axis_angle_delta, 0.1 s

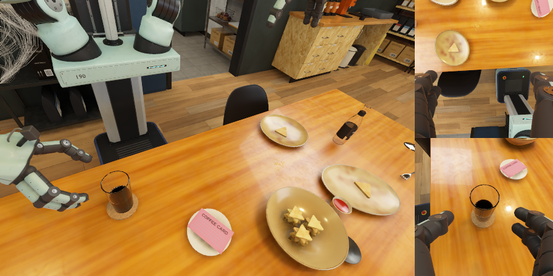R 646 -253 933, 20 64 -74, 96 -29 0, 103, tips 0 -64 177, 15 62 178, -15 62 178. L 611 404 1268, 0 0 -100, 0 -100 0, 152, tips 0 92 177, 15 -91 178, -15 -91 178. Camera 1024 -175 1383, -56 45 -69, 52 84 13

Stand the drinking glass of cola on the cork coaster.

right position: -0.3 -1.2 1.3; rotation: 0.45 0.69 0.56 0.3; gripper: 10.4; thumb: 0.0 0.0 0.0; index: 0.0 0.0 0.0; middle: 0.0 0.0 0.0
left position: 0.0 0.0 0.0
